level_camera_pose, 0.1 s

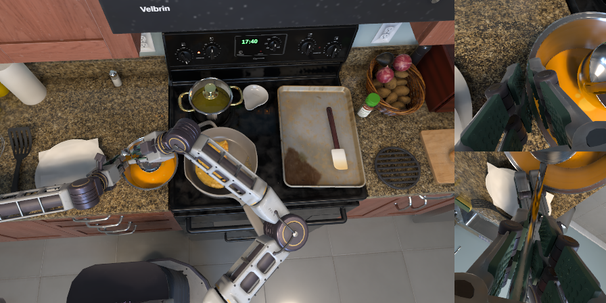R -265 927 367, -71 71 2, 22 25 -94, 14. L -366 1074 402, 17 70 69, 95 -31 8, 9. Camera 1179, 2 92 38, 100 -2 0
R434732342429571502522525406014 L409768350517570569595469508009

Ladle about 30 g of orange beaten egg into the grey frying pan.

R434738342429571502522525406000 L409770350517571569595470507000
